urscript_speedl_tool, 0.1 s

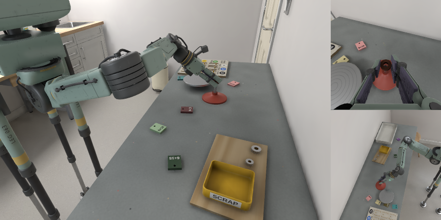R 195 358 804, 76 64 5, 7 0 -100, 26. Camera 452, -3 53 85, 100 5 0

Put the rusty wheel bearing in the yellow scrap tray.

speedl(in_tool([0.042, 0.145, -0.064, -0.12, 0.05, 0.14]), a=5)
rq_move(255)
